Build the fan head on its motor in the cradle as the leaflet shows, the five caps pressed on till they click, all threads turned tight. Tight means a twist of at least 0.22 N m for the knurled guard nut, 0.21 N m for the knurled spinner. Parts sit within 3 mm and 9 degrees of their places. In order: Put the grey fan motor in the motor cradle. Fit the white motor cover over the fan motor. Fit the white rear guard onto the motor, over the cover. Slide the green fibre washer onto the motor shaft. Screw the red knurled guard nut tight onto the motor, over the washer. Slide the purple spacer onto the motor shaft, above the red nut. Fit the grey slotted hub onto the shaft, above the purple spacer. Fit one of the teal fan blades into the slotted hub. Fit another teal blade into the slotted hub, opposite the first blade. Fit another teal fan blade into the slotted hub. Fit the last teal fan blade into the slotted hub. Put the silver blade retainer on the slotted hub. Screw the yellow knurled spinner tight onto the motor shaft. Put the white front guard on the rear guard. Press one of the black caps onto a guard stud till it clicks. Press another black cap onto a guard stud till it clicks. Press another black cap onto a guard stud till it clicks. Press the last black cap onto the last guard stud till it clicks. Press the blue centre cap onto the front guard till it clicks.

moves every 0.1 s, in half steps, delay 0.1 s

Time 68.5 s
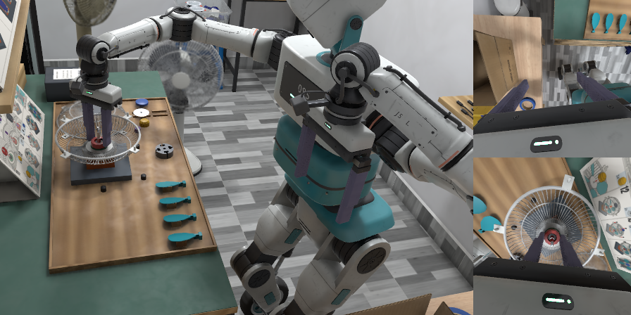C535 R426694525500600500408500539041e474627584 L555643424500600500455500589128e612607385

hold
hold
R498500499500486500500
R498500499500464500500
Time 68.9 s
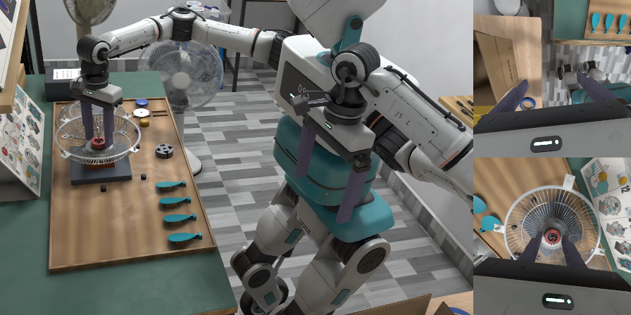C535 R426694526500600500407500538052e474627585 L555643424500600500455500589128e612607385

R500500500500438500500
R500500500500410500500
R500500500500394500500e498498496
R500500500500390500500
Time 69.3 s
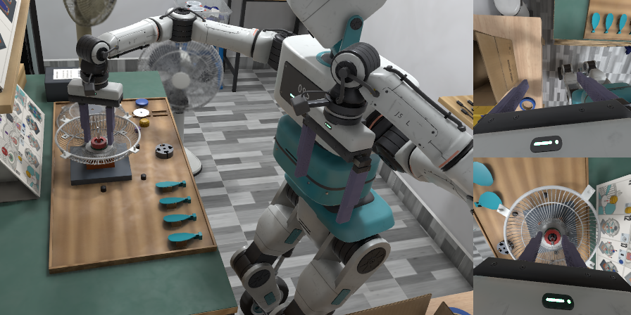C535 R426694526500600500401500485052e474627584 L555643424500600500455500589128e612606385

R500500500500388500500
R500500500500388500500
R500500500500388500500
R500500500500390500500
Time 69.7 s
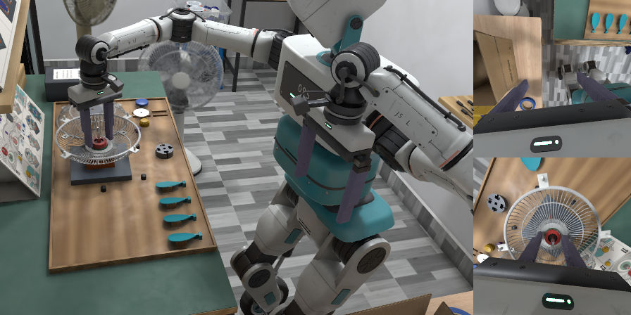C535 R426694526500600500454500411052e473628584 L555643424500600500455500589128e612606385

R500500500500390500500
R500500500500388500500e502494501
R500500500500388500500
R498498499500388500500
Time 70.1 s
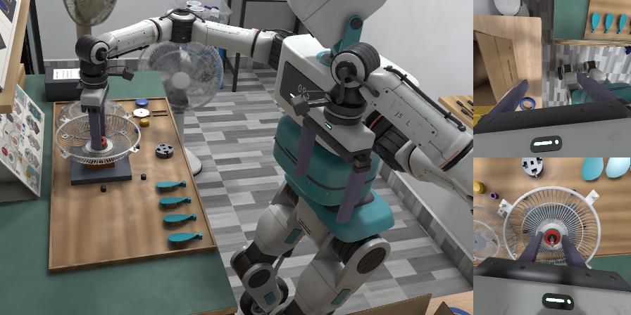C535 R426694526500600500525500403052e473627584 L555643424500600500455500589128e612607385

R500500500500390500500
R500502500500390500500
R500500500500388500500
R500500500500388500500
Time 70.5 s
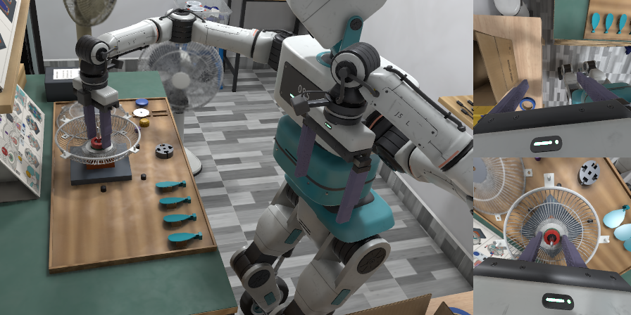C535 R426694526500600500589500454052e473628584 L555643424500600500455500589128e612607385

R500500500500390500500
R500500500500390500500
R500500500500400500500
R500500500500422500500
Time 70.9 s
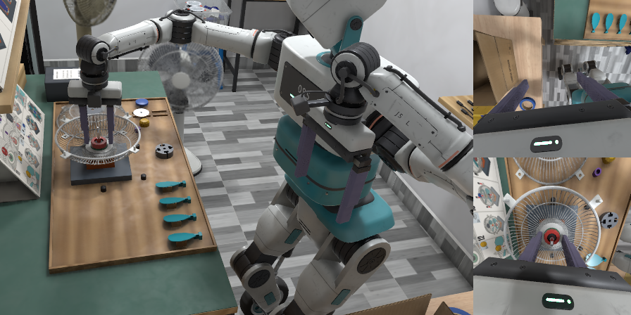C535 R426694525500600500594500534052e473629584 L555643424500600500455500589128e612607385

R500500500501452498460
R500500500501480498460
R500500500500496500460
hold
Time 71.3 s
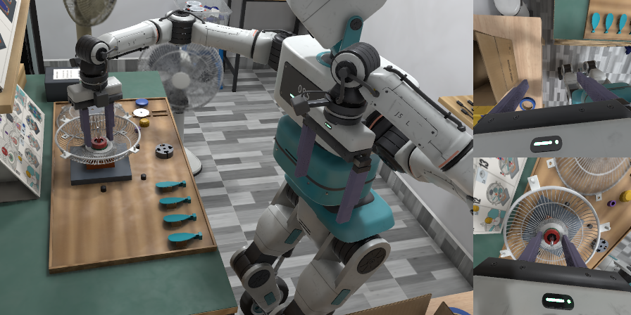C535 R426694525500600500579500561041e473629584 L555643424500600500455500589128e612607385

R502500501500500500460
hold
R502500501500512500500
R502500501500536500500e500492500
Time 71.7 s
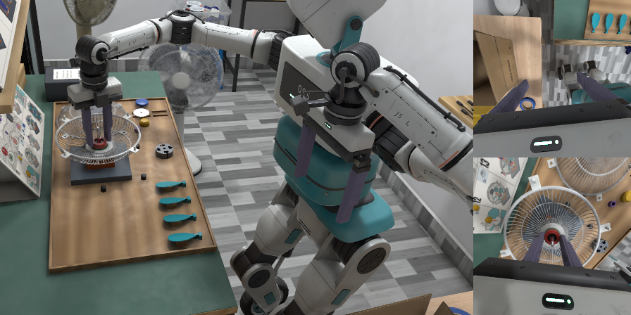C535 R426694525500600500583500555041e473629584 L555643424500600500455500589128e612607385

R502500501500564500500
R502500501500590500500
R502500501500606500500
R502500501500612500500
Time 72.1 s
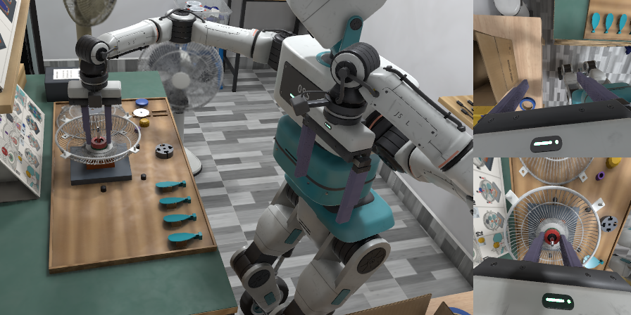C535 R426694525500600500600500501041e473628584 L555643424500600500455500589128e612607385

R502500501500614500500
R502500501500614500500
R502500501500612500500
R502500501500612500500e500490500
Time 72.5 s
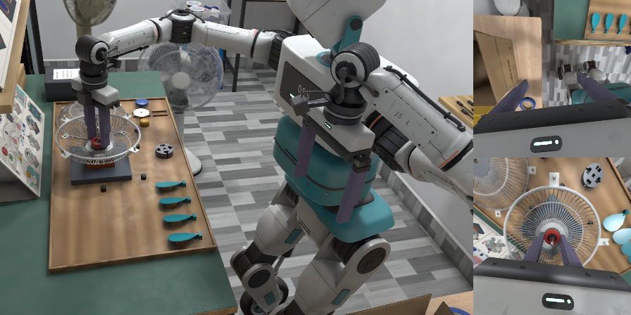C535 R426694525500600500560500420041e473628584 L555643424500600500455500589128e612607385

R502500501500612500500
R502500501500612500500
R502500501501612498500
R502500501501612498500
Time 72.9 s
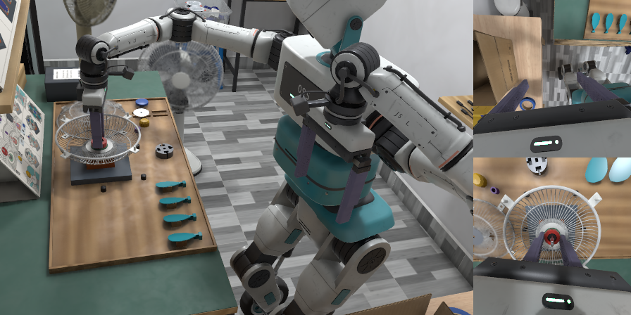C535 R426694525500600499490499400041e474627584 L555643424500600500455500589128e612607385

R502500501501612498500
R502500501502612501500
R502500501502612501500
R502500501501612498500
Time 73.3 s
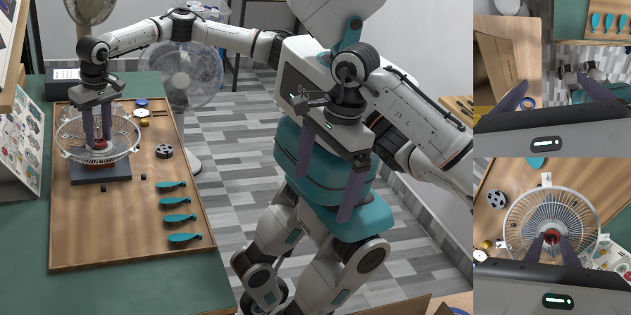C535 R426694526499600500419499441041e474627584 L555643424500600500455500589128e612607385

R503500499499610497500
R503500499500610500500
R502500501500600500500e500494500
R502500501498578499500
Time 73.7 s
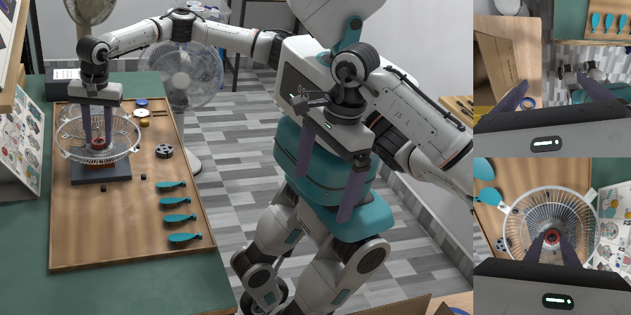C535 R426694526499600500401499517041e474627584 L555643424500600500455500589128e612606385

R502500501498548499500
R502500501501520498500
hold
hold
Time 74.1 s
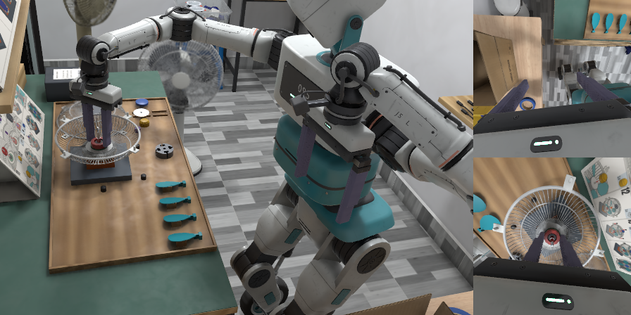C535 R426694526500600500407500538041e474627584 L555643424500600500455500589128e612606385

R502500501500500500511
hold
hold
hold
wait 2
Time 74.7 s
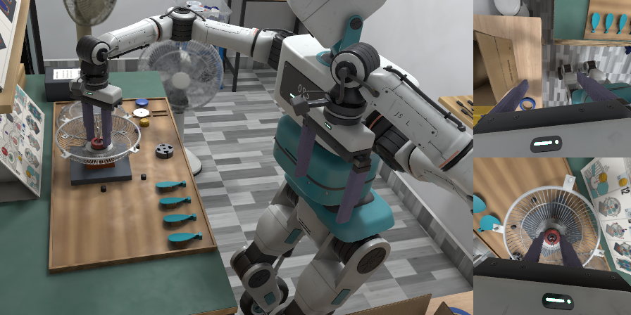C535 R426694526499600500407500538041e474627584 L555643424500600500455500589128e612606385

hold
hold
hold
hold
R498500499500496500500
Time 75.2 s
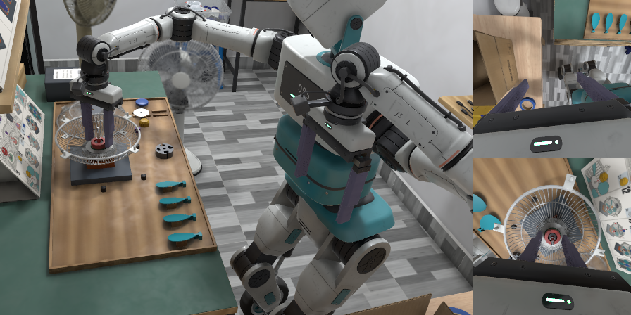C535 R426694526500600500407500538052e474627585 L555643424500600500455500589128e612606385

R498500499500476500500
R501500498500452500500
R500500500500424500500
R500500500500400500500
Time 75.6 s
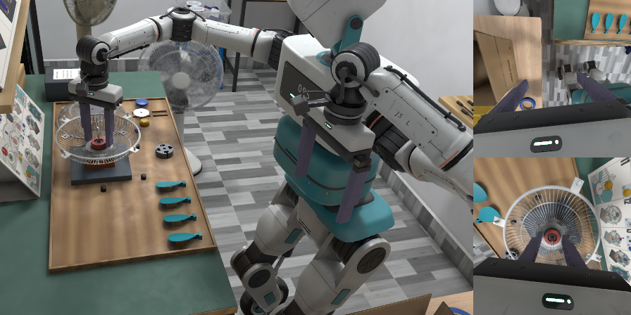C535 R426694525500600500401500513052e474627584 L555643424500600500455500589128e612606385

R500500500500390500500
R500500500500390500500
R500500500500390500500e499494497
R500500500500388500500
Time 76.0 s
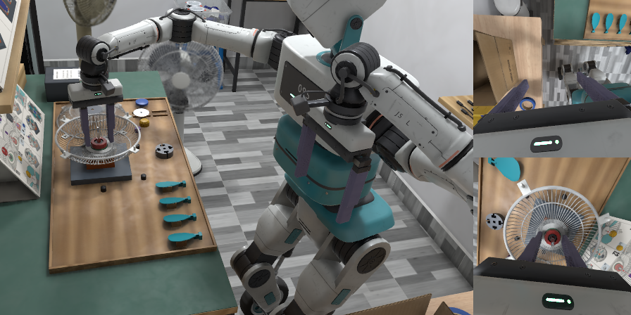C535 R426694526500600500422500437052e474627584 L555643424500600500455500589128e612607385

R500498500500388500500
R500500500500388500500
R500500500500390500500
R500500500500390500500
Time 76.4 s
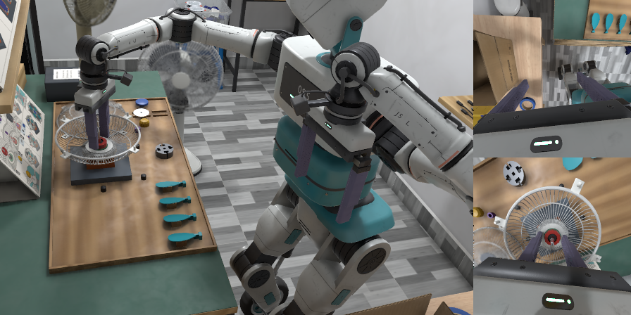C535 R426694526500600500495500400052e474628584 L555643424500600500455500589128e612607385

R500500500500388500500
R500500500500388500500
R500500500500388500500
R500500500500388500500
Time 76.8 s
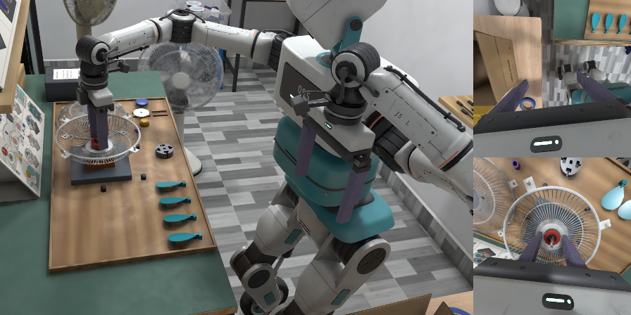C535 R426694526500600500571500430052e473628584 L555643424500600500455500589128e612607385

R500500500500390500500e500494500
R500500500500390500500
R500500500500388500500
R500500500500392500500
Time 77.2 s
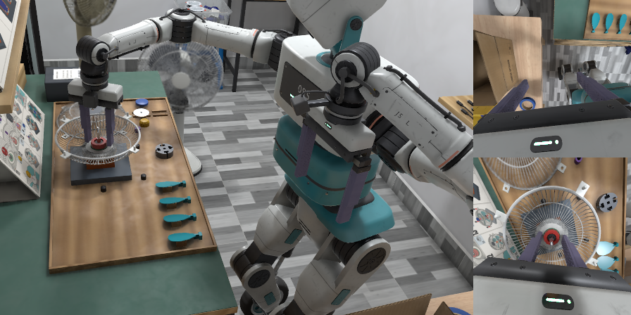C535 R426694525500600500600500506052e474628584 L555643424500600500455500589128e612607385

R497500501500412500500
R499500502500438500460
R500500500500466500460
R500500500501488498460
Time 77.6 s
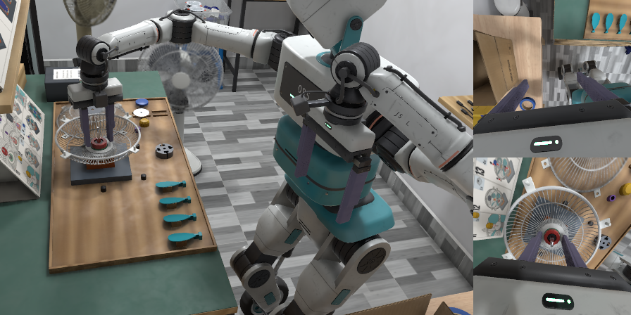C535 R426694526500600500579501561052e474629584 L555643424500600500455500589128e612607385

hold
R502500501500502500460
hold
R502502501500504500500
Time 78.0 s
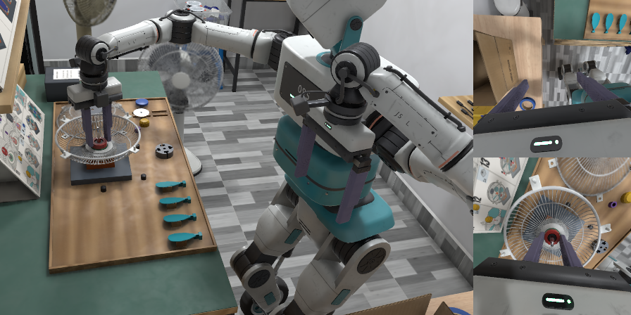C535 R426694526500600500579501561040e473629584 L555643424500600500455500589128e612607385

R502502501501522498500
R502502501500546500500
R502502501500572500500
R502502501500594500500
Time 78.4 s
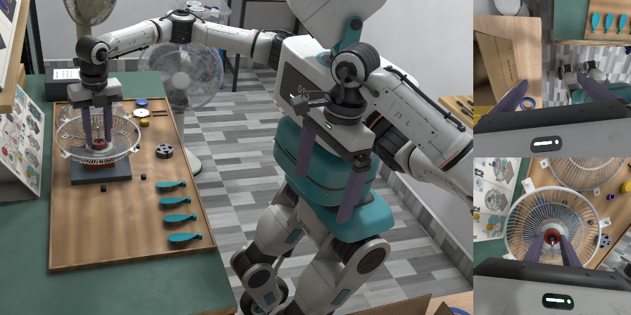C535 R426694526499600500591501541040e473629584 L555643424500600500455500589128e612607385

R502502501500604500500
R502502501500606500500e500494500
R502502501500606500500
R502502501500606500500
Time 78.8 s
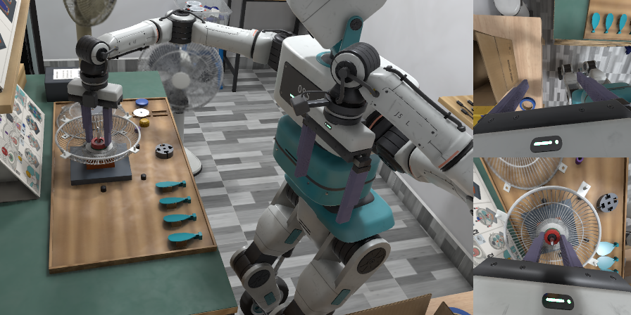C535 R426694526500600500594500466040e473628584 L555643424500600500455500589128e612606385

R502502501500604500500
R502502501500604500500
R502502501500606500500
R502500501500606500500
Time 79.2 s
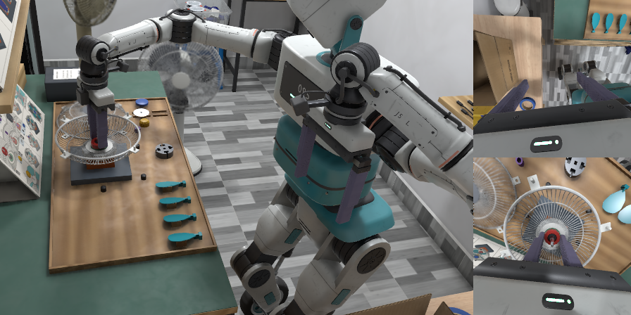C535 R426694526500600500543500410040e474628584 L555643424500600500455500589128e612607385

R502500501501606498500e501492498
R502500501501606498500
R502500501500606500500
R502500501500606500500
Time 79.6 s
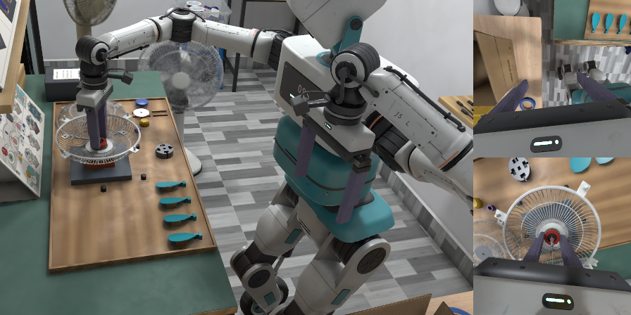C535 R426694525500600500457500410040e474627584 L555643424500600500455500589128e612607385

R502500501500606500500
R502500501500602500500
R502500501500584500500
R502500501500564500500
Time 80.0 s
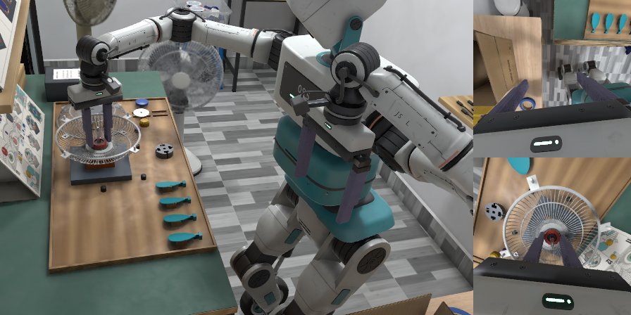C535 R426694525500600500411500455040e474627584 L555643424500600500455500589128e612607385

R502500501500550500500
R502500501500540500500
R502500501499532497500
R502500501499526497500
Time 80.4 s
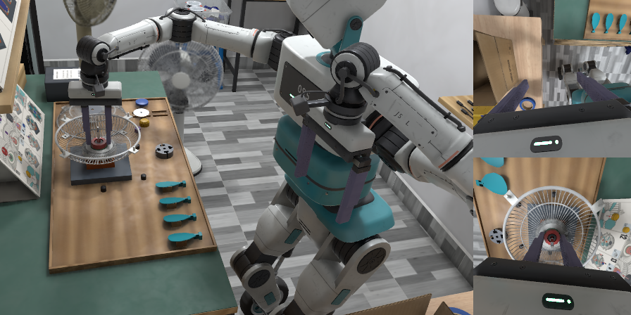C535 R426694525499600500401499485041e474627584 L555643424500600500455500589128e612607385

hold
R502500501500506500500
hold
hold
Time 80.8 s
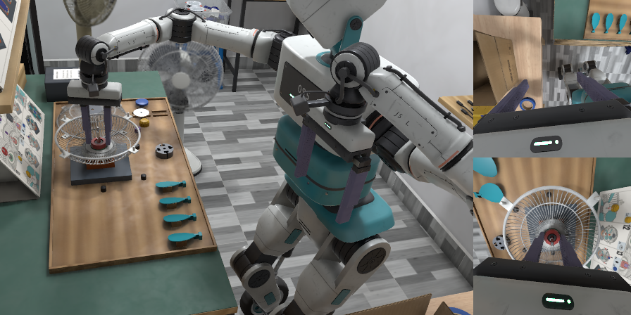C535 R426694525500600499400500494040e474627584 L555643424500600500455500589128e612607385

R502500501500502500512
hold
hold
hold
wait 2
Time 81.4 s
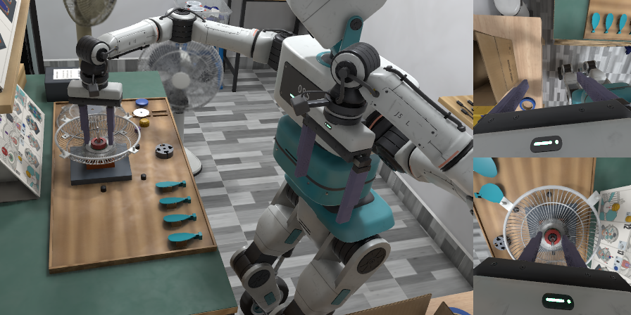C535 R426694526500600500400500494052e474627585 L555643424500600500455500589128e612607385

R501482498
R501454498
R500424500
R499404502e502456489
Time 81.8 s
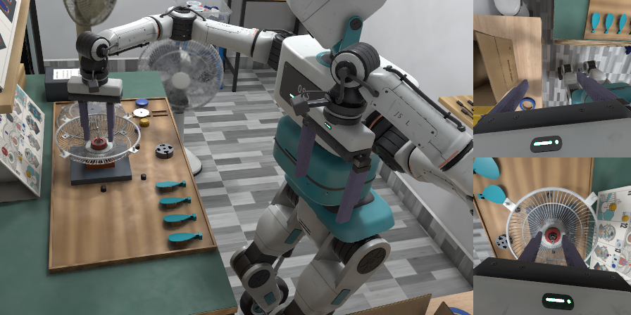C535 R426688526500600499400500494052e474624584 L555643424500600500455500589128e612607385

R505412515501504498478e508456503
R516440538501506498500
R525478565500510500500
R531508586500514500500
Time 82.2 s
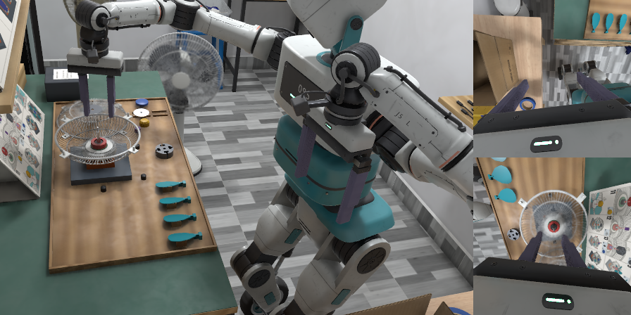C535 R428672531500600500400500498032e477618591 L555643424500600500455500589128e612607385

R535524598500518500500
R538530600501520498500
R538530600501520498500
R537532599501518498500
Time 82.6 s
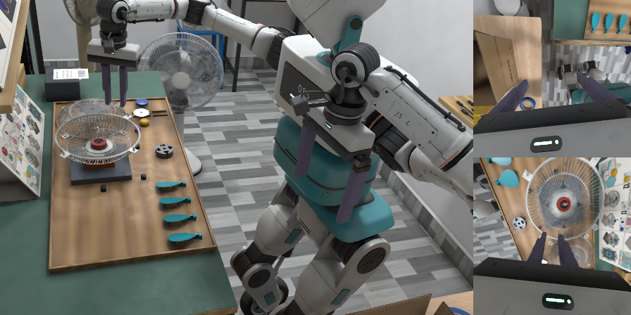C535 R436677552499600500401499511030e486623611 L555643424500600500455500589128e612607385

R534540592501518498500
R529556580501518498500
R522574559501514498500
R514592535501510498500
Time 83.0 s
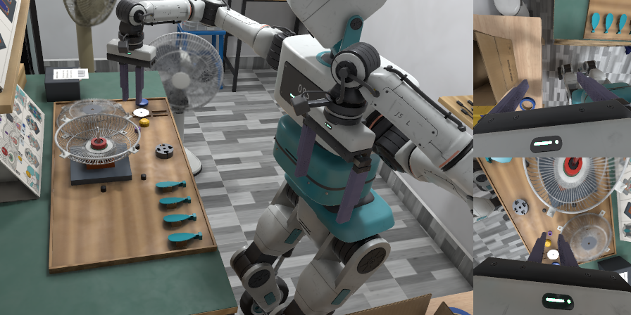C535 R443687571499600500403499525030e498629624 L555643424500600500455500589128e612607385

R507588519500508500500
R503568507
R500540500
R498520499
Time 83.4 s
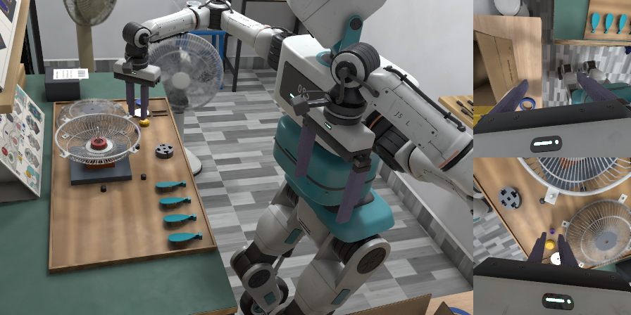C535 R444704575500600500404500529030e499632626 L555643424500600500455500589128e612607385

R500508500
hold
hold
hold
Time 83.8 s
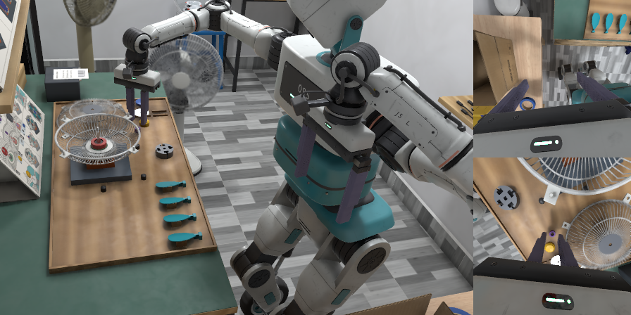C535 R444706574500600500404500529030e499632626 L555643424500600500455500589128e612607385

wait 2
R498518499
R498534499
R500536500
R500526500
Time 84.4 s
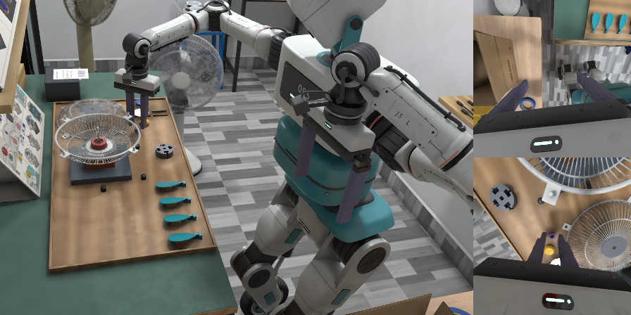C535 R444711574500600500404500529030e499633625 L555643424500600500455500589128e612607385

R500514500
R500508500
hold
hold
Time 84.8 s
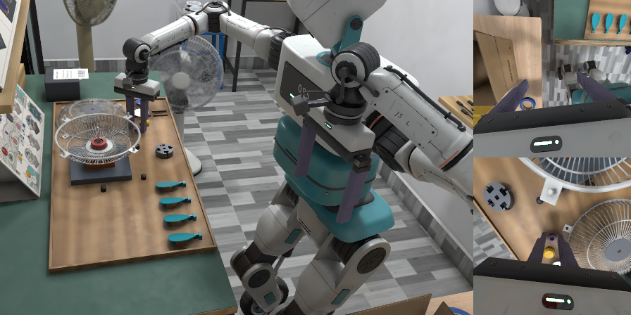C535 R444713574500600500404500529030e498633625 L555643424500600500455500589128e612607385

R500500500501500498470
hold
hold
hold
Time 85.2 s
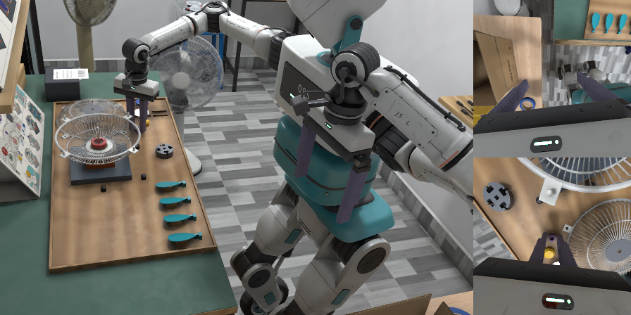C535 R444713574500600500404500529016e498633625 L555643424500600500455500589128e612607385

hold
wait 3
R500472500
R500442500
R500416500
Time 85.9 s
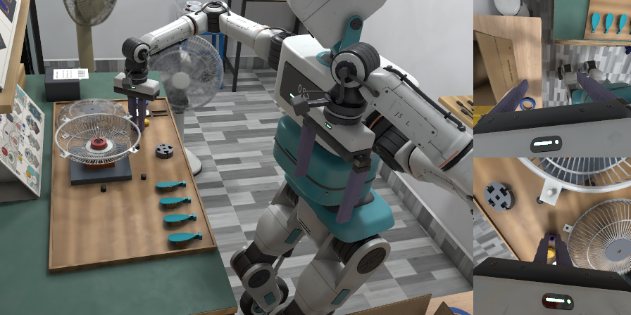C535 R444709574500600500404500529016e499632625 L555643424500600500455500589128e612607385

R498404496
R493404481498498499500e487476487
R488412466e472472473
R481426445501498498500
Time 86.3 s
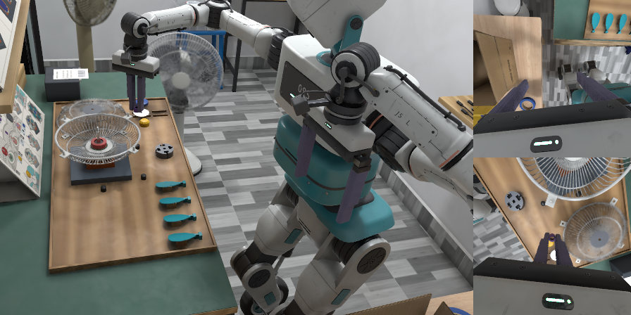C535 R443689572500600499404500528016e496628623 L555643424500600500455500589128e612606385

R473442426
R468454413502498501500
R465464409
R466468408499496502500
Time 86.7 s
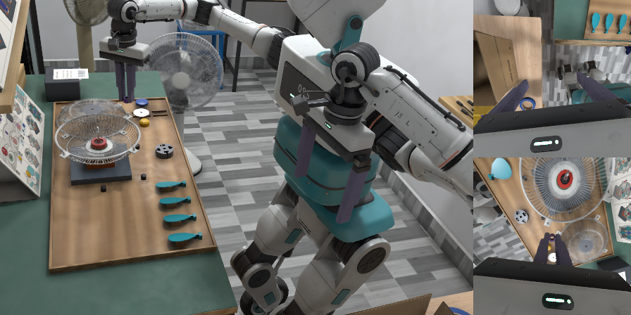C535 R437677555501600501404501527016e484622608 L555643424500600500455500589128e612606385

R466468408
R465468406500498500500e464470408
R467474410500498500500
R472498428
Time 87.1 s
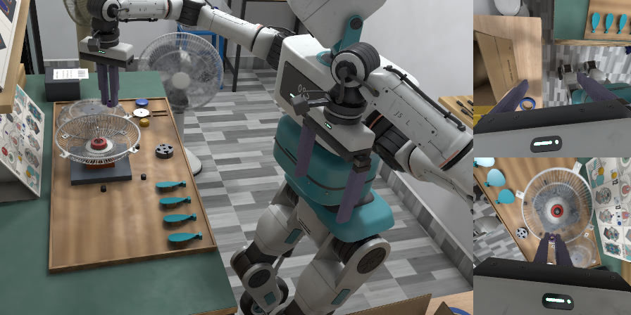C535 R430670535502600501403502525016e476617588 L555643424500600500455500589128e612606385

R478524448
R488540474499498502500
R495542492
R500528500
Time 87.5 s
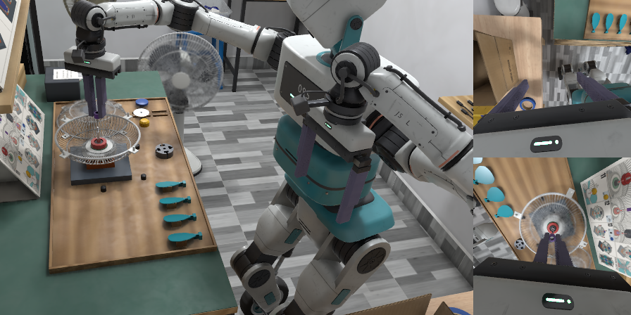C535 R426675525501600501403501524016e474619582 L555643424500600500455500589128e612606385

R502512501
R500502500
hold
hold
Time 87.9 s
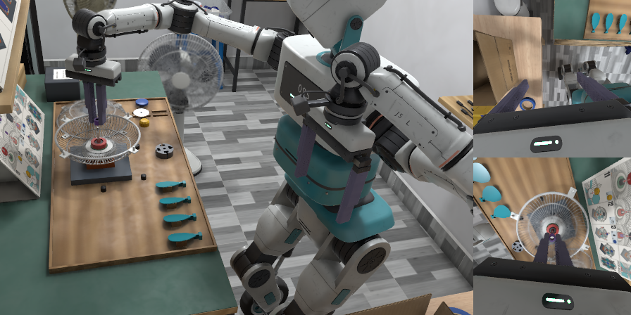C535 R426678526501600500403501524016e474620582 L555643424500600500455500589128e612607385

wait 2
R500508500
R497516501
R497522501
R500526500
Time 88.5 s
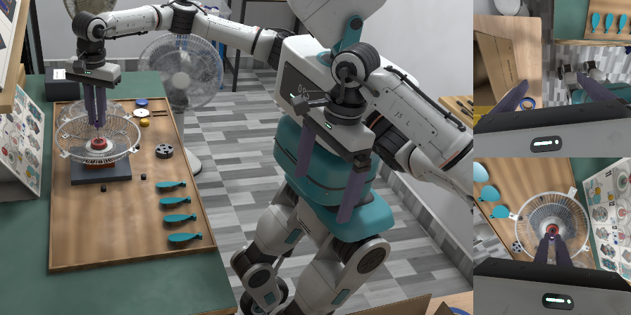C535 R426681525501600500403501524016e474621582 L555643424500600500455500589128e612607385

R500530500501500503500
R499530502
R500530500
R501530498
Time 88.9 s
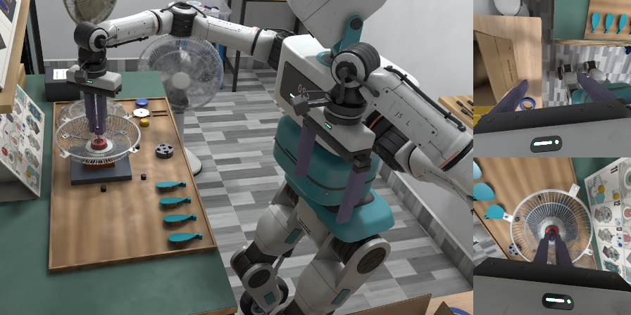C535 R426687526500600501403500524016e474624583 L555643424500600500455500589128e612607385

R500528500
R500522500
R500514500
R500508500
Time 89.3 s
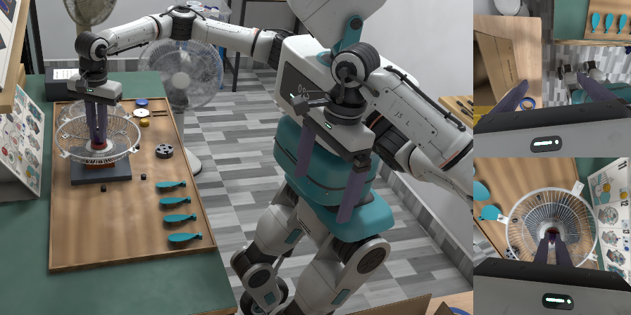C535 R426692525500600501403500524016e473626583 L555643424500600500455500589128e612607385

hold
hold
R500500500500500500514
hold
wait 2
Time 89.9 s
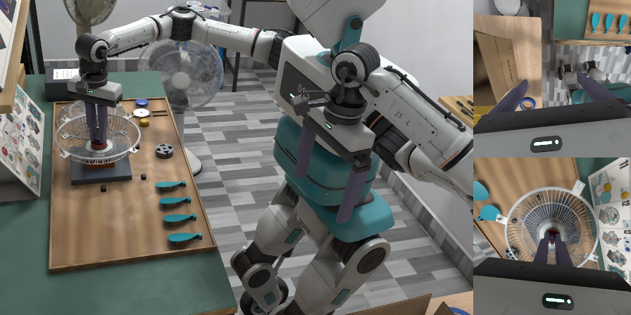C535 R426692526500600501403500524030e473626584 L555643424500600500455500589128e612607385

hold
hold
R500496500
R500472500
R500442500
